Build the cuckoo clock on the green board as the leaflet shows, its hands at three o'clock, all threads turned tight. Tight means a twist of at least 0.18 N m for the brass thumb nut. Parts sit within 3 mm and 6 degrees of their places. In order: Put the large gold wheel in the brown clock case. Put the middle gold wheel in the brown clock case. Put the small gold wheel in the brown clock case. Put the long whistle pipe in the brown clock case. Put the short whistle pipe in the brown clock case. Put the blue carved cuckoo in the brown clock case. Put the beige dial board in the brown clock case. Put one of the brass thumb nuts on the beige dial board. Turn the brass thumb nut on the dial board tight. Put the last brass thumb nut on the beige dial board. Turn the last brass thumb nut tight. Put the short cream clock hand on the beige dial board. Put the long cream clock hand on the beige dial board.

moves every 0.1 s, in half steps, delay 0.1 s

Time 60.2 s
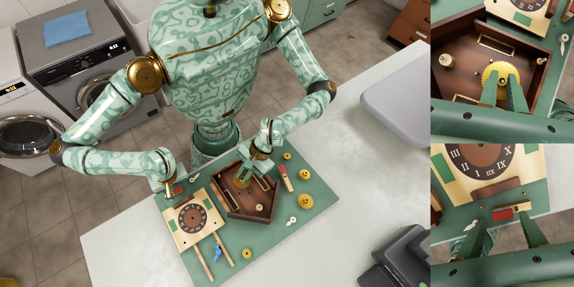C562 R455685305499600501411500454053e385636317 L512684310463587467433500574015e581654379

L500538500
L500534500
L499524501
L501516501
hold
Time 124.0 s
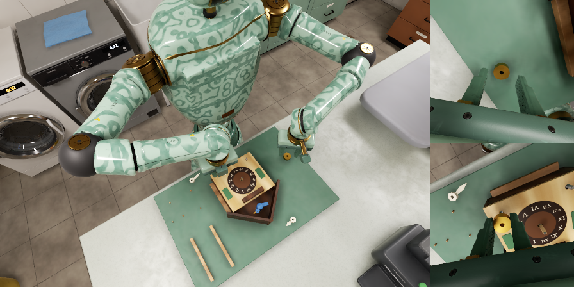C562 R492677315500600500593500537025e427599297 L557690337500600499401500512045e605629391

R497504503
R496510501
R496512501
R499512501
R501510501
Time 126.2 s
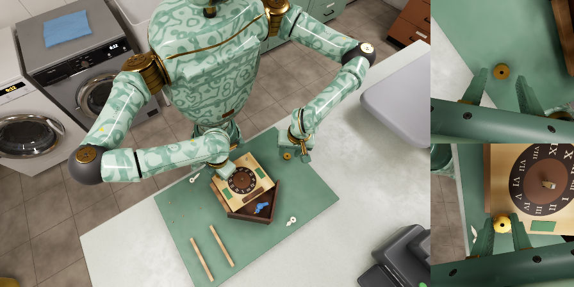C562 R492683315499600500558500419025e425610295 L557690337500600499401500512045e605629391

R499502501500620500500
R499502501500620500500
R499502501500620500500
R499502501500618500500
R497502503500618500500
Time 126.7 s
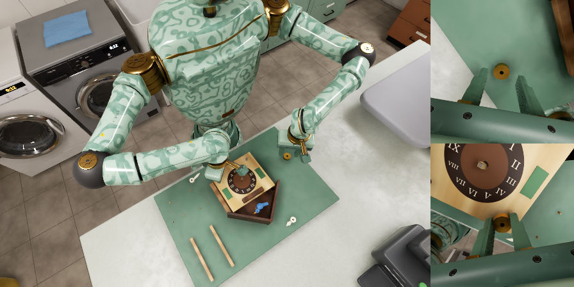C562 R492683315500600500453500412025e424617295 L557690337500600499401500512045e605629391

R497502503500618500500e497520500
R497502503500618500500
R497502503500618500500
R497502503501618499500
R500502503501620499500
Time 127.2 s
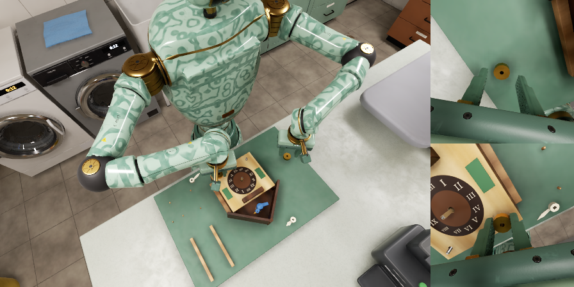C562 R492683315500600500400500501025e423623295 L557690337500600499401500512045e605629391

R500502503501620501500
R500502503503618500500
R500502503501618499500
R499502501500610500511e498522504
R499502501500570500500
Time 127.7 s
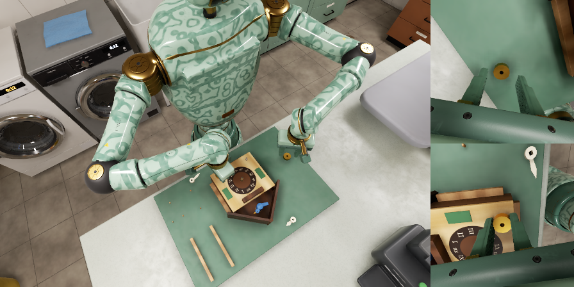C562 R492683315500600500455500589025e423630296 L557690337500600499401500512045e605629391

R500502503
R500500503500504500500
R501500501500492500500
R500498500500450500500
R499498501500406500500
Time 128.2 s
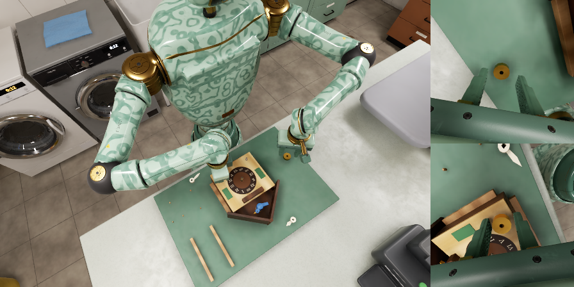C562 R492683316499600500468500595036e423630296 L557690337500600499401500512045e605629391

R499498501500386500500
R500498500500384500500
R500498500500382500500
R500498500501380499500
R501498501501380499500
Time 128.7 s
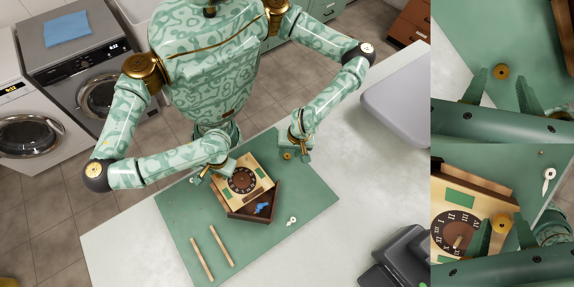C562 R492683315499600500402499520036e423623295 L557690337500600499401500512045e605629391

R501500501500382500500
R499500501500382500500
R499498501500382500500e501470499
R499498501499382499500
R500498500499382499500
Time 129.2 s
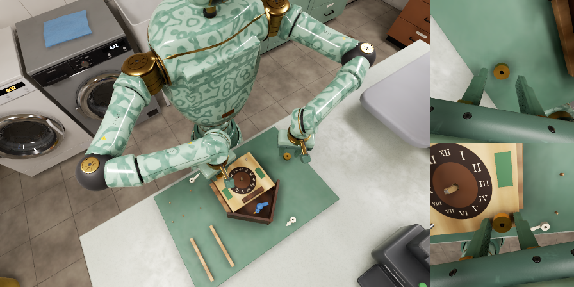C562 R492683316499600501438500422036e424616295 L557690337500600499401500512045e605629391

R500498500500382500500
R500498500500382500500
R500500500500382500500
R500500503500382500500
R501498501500382500500
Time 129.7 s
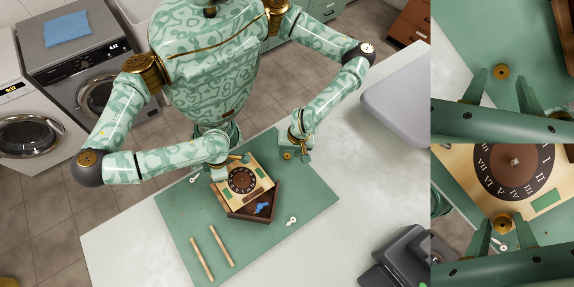C562 R492683315500600500541500409036e425610295 L557690337500600499401500512045e605629391

R499498501500382500500e508472503
R499498501500380500500
R499498501500382500500
R500498500500382500500
R500500500500380500500
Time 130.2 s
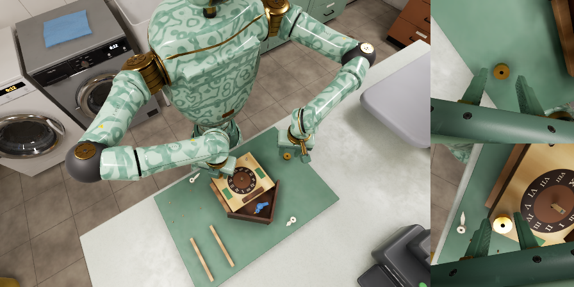C562 R492683316500600500600500495036e427604296 L557690337500600499401500512045e605629391

R500500500500382500500
R500498500500382500500
R500498500500382500500
R500498503499388501500
R500498503499428501500
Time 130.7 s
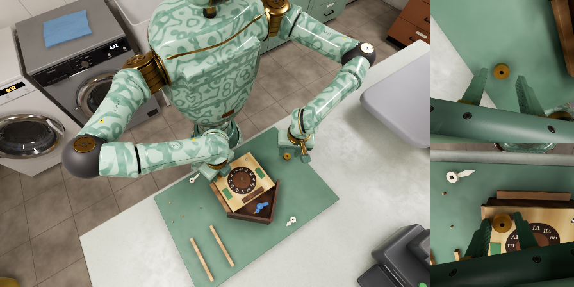C562 R492683315500600501551499586036e429599297 L557690337500600499401500512045e605629391

R499500501
hold
hold
R500498500500500500464
hold
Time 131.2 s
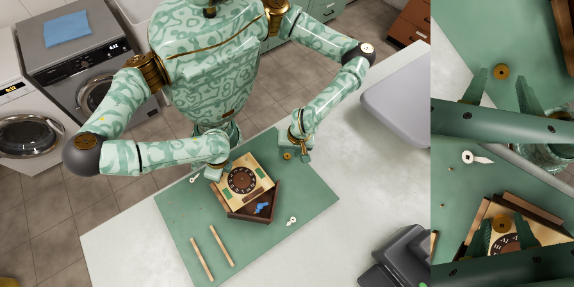C562 R492683315499600500532500595031e429599297 L557690337500600499401500512045e605629391

hold
hold
R501498501500508500500
R501498501500548500500
R500500503500592500500
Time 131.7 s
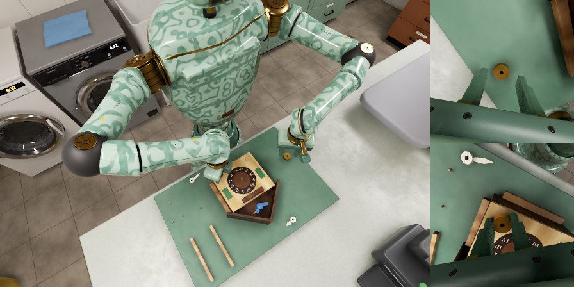C562 R492683315499600500545500589025e429599297 L557690337500600499401500512045e605629391

R500500503500614500500e494514497
R499500501500618500500
R499500501500618500500
R499500501500620500500
R499500501500618500500
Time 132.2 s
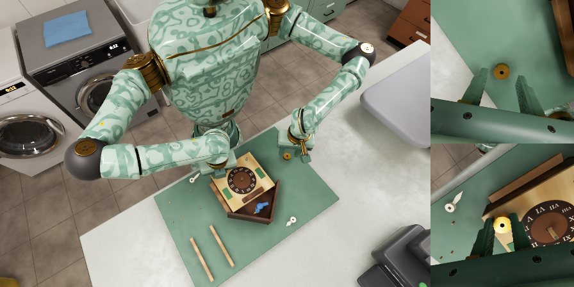C562 R492683316499600501600501503025e427604296 L557690337500600499401500512045e605629391

R499500501500618500500
R499500501500618500500
R499500501500618500500
R499500501500616500500
R499500501500618500500e493516498
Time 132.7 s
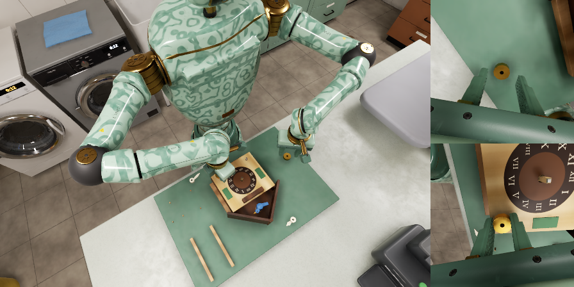C562 R492683315500600501549501413025e425611295 L557690337500600499401500512045e605629391

R499500501500618500500
R499500501500618500500
R499500501500618500500
R497500503500616500500
R498500504500618500500
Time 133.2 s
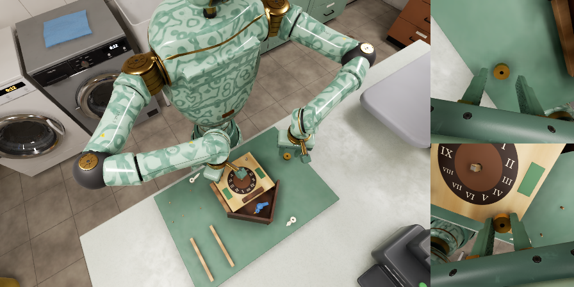C562 R492683315500600500445500417025e424616295 L557690337500600499401500512045e605629391

R498500504501618501500
R498500504501618501500
R500500503500616500500
R498500504500618500500e496520501
R498500504500618500500
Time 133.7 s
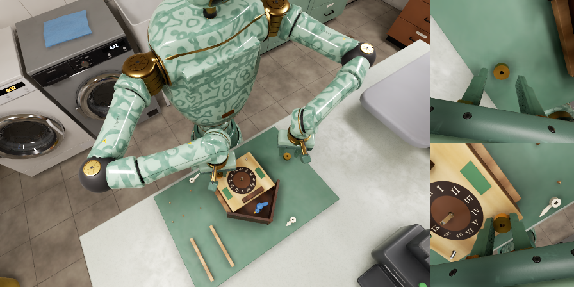C562 R492683315500600500401500510025e423623295 L557690337500600499401500512045e605629391

R498500504500618500500
R500500503501618499500
R500500503501618499500
R500500503500608500511
R500500503500568500500
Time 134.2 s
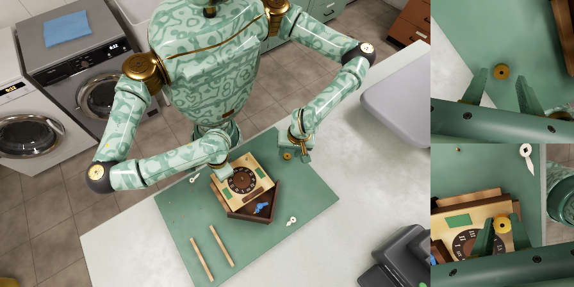C562 R492683316499600500461500592025e423630296 L557690337500600499401500512045e605629391

R500500503501526499500
hold
R500500500500492500500
R500500500500450500500
R501498501500406500500
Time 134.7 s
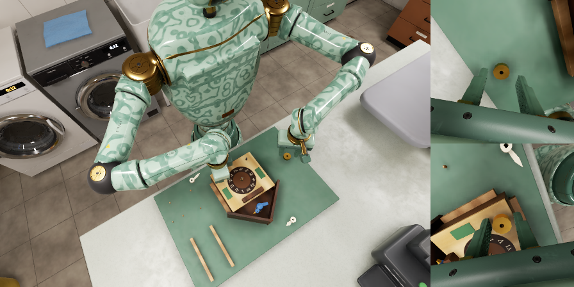C562 R492684316499600501458499591036e423630296 L557690337500600499401500512045e605629391

R499498501500386500500
R499498501500382500500
R500498500500382500500e502466496
R501498501500380500500
R501498501500382500500
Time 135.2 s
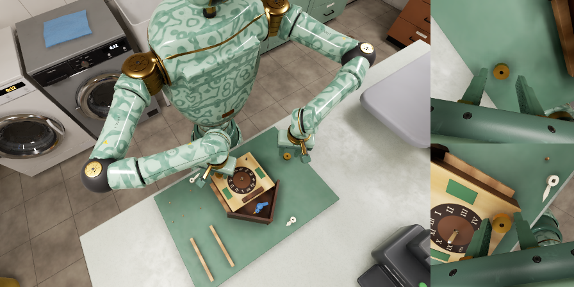C562 R492683316499600501400499506036e424622295 L557690337500600499401500512045e605629391

R499500501500382500500
R499500501501382499500
R500498500501382499500
R500498500499382499500
R500498500499382499500
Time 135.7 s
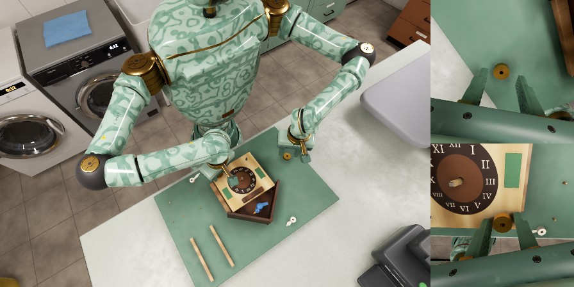C562 R492683316499600501449500414036e424616295 L557690337500600499401500512045e605629391

R500498500500382500500
R500498500500382500500e503470500
R499500501500382500500
R499498501500382500500
R501498501500382500500
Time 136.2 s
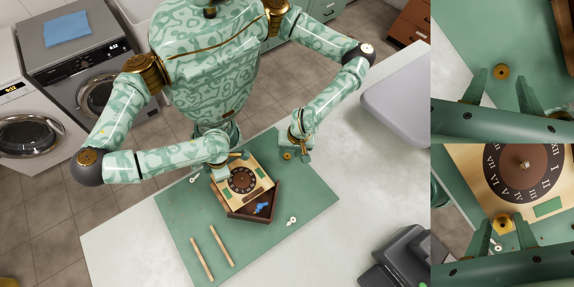C562 R492683316500600500553501415036e425609295 L557690337500600499401500512045e605629391

R500498500500382500500
R499498501500382500500
R499498501500382500500
R499500501500382500500
R500500500500382500500
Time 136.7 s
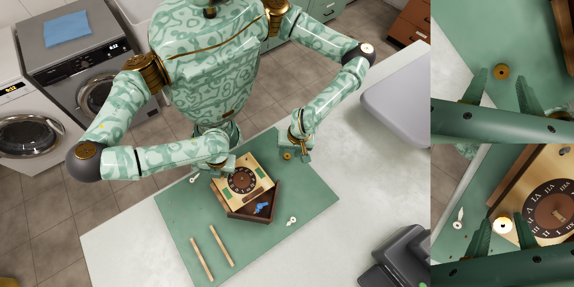C562 R492683316500600500600500509036e427604296 L557690337500600499401500512045e605629391

R500500500500382500500e511474506
R501498501500382500500
R501498501500382500500
R500498500500388500500
R499498501500430500500
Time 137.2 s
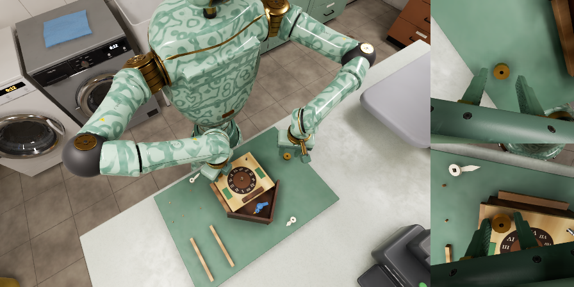C562 R492683316500600501540499592036e429598297 L557690337500600499401500512045e605629391

hold
R499500501
hold
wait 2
R500498500499500501464
hold
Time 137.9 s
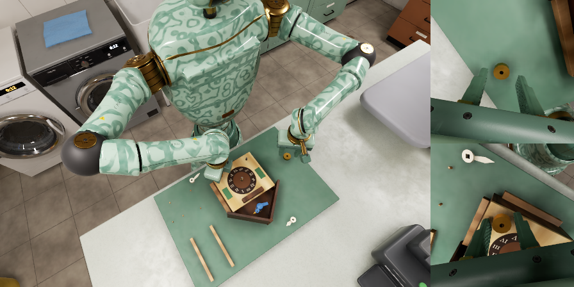C562 R492683316499600501530500596036e429598297 L557690337500600499401500512045e605629391

R500500500500500500500
hold
hold
R500498503
hold
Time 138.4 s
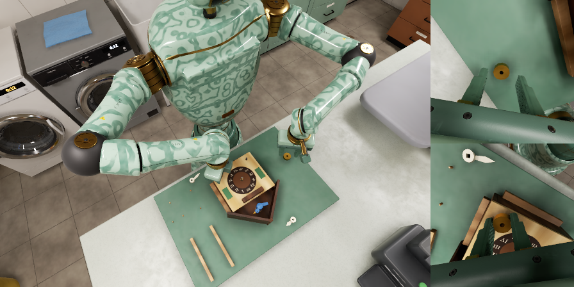C562 R492683316499600501530500596025e429598297 L557690337500600499401500512045e605629391

hold
R500498503500526500500
R500498503500572500500
R499498501500606500500
R499498501500618500500
R499498501500618500500
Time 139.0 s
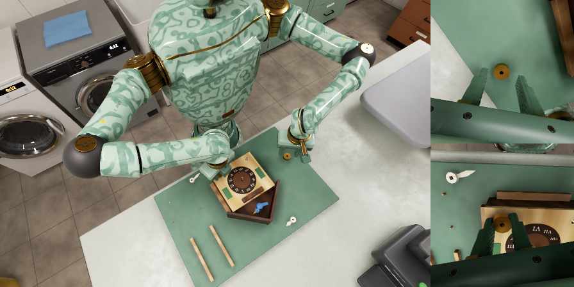C562 R492683316499600501582500557025e428601296 L557690337500600499401500512045e605629391

R499498501500618500500
R500498503500620500500
R500498503500620500500
R500498503500618500500
R500498503500618500500e496516498
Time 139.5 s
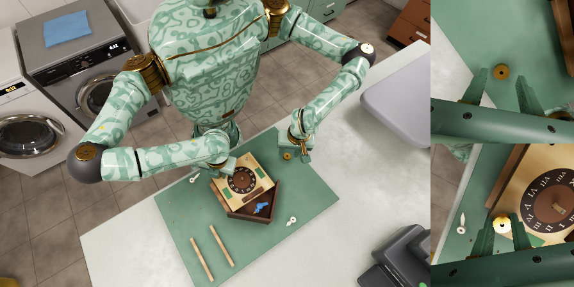C562 R492683316499600500588501452025e426607295 L557690337500600499401500512045e605629391

R500500503500618500500
R500500503500618500500
R500500503500618500500
R500500503500618500500
R501500501500618500500
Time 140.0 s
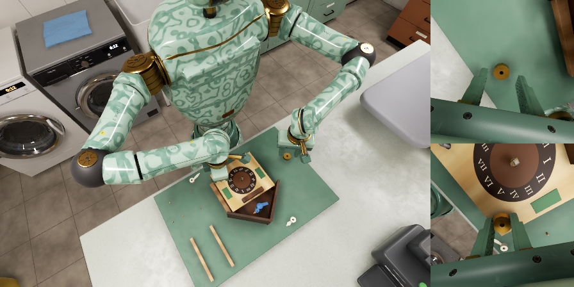C562 R492683316499600500499500400025e425613295 L557690337500600499401500512045e605629391

R501500501500620500500
R500500500500618500500e494518500
R500500500500618500500
R500500500500618500500
R500500500500620500500
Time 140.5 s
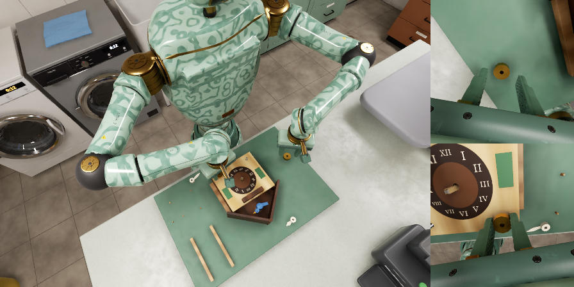C562 R492683316499600500411499455025e424619295 L557690337500600499401500512045e605629391

R500500500500618500500
R499500501500618500500
R499500501500620500500
R500500503500618500500
R500500503500618500500e500522503
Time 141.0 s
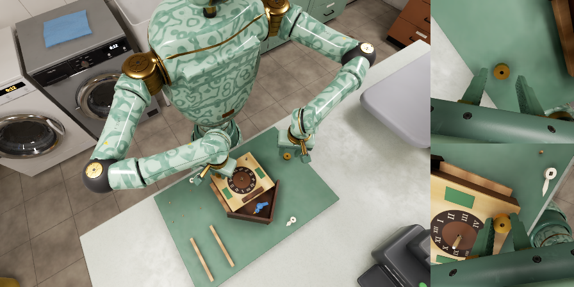C562 R492683316499600500420499559025e423627296 L557690337500600499401500512045e605629391

R500500503500618500500
R499500501500592500511
R499500501500544500500
R499500501500512500500
hold
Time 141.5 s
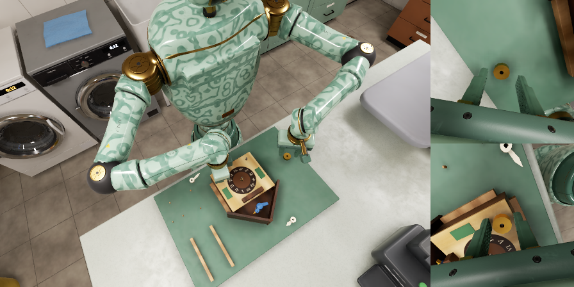C562 R492684316499600500471499596036e423630296 L557690337500600499401500512045e605629391

R501498501500474500500
R501498501500428500500
R500498500500394500500
R499500501500382500500
R499500501500382500500
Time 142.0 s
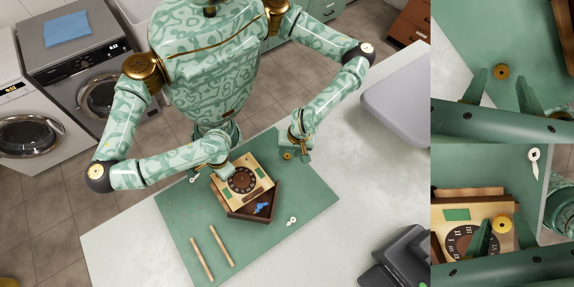C562 R492684316499600500418499557036e423626295 L557690337500600499401500512045e605629391

R500498500500380500500
R501498501501380499500
R501498501501382499500
R499498501500382500500
R499498501499382499500e501468499
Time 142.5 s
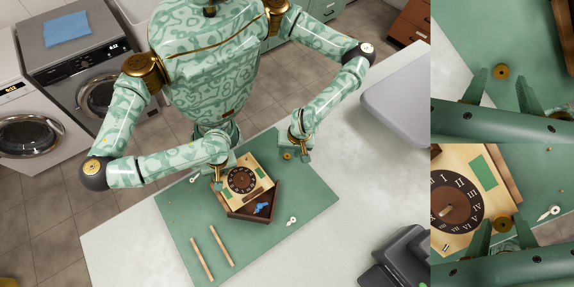C562 R492684316499600501412500452036e424619295 L557690337500600499401500512045e605629391

R500500500500382500500
R500498500500382500500
R500498500500382500500
R499498501500382500500
R500498500500382500500
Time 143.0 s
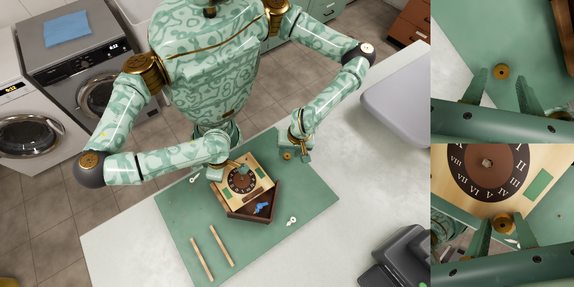C562 R492684316499600500503500400036e425612295 L557690337500600499401500512045e605629391

R499500501500382500500
R500500500501382499500
R501498501501382499500
R500498500500384500500
R499498501500382500500e508474503
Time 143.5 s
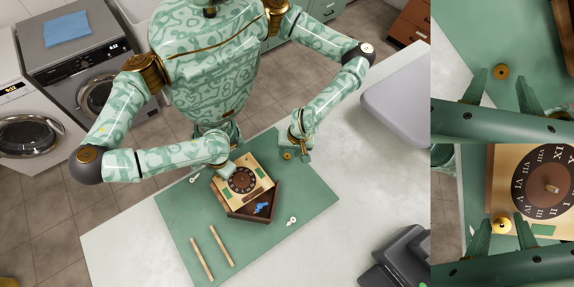C562 R492684316499600501590501456036e426607295 L557690337500600499401500512045e605629391

R499498501500380500500
R499498501500382500500
R500500500500382500500
R500500500500382500500
R501498501500382500500
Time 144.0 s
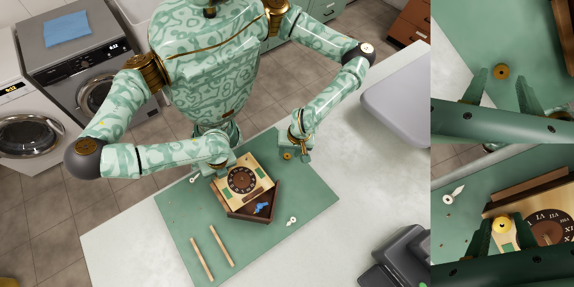C562 R492684316500600501580500560036e428601296 L557690337500600499401500512045e605629391

R500498503500382500500
R499498501500408500500
R499500501500454500500
hold
hold
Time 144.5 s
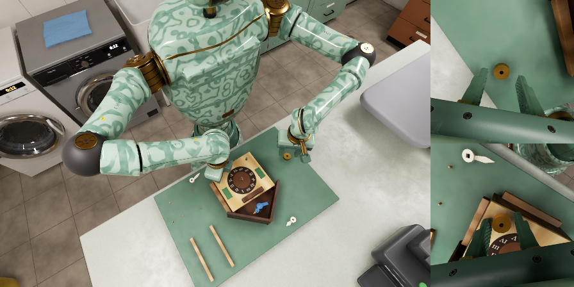C562 R492684316500600501528499596036e429598297 L557690337500600499401500512045e605629391

R500498500
R500498500500500500464
hold
hold
hold
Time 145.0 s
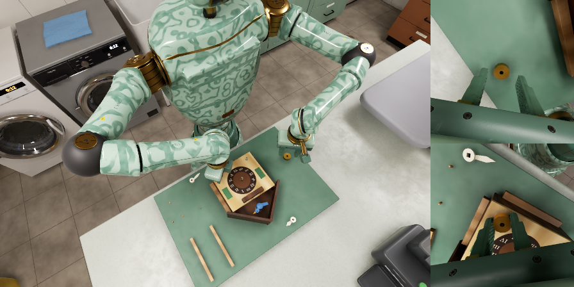C562 R492683316499600501528499596025e429598297 L557690337500600499401500512045e605629391

R499500501500528500500e500500500
R499500501500574500500
R499500501500606500500
R500500503500618500500
R500500503500618500500
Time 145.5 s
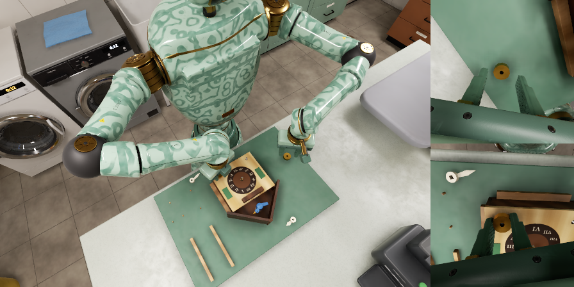C562 R492683316500600501582500557025e428601296 L557690337500600499401500512045e605629391

R500500503500618500500
R500500503500618500500
R500500503500620500500e494518497
R500500503500620500500
R500500503500618500500
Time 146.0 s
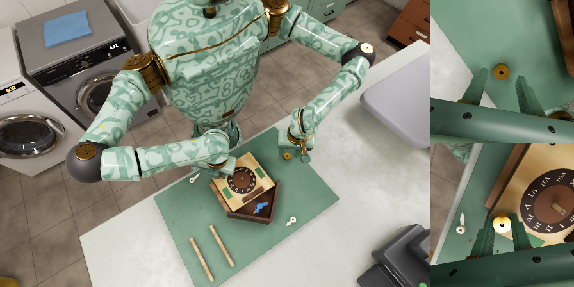C562 R492683316500600500588500453025e426607295 L557690337500600499401500512045e605629391

R501500501500618500500
R501500501500620500500
R501500501500618500500
R501500501500618500500
R501500501501618499500e499518501
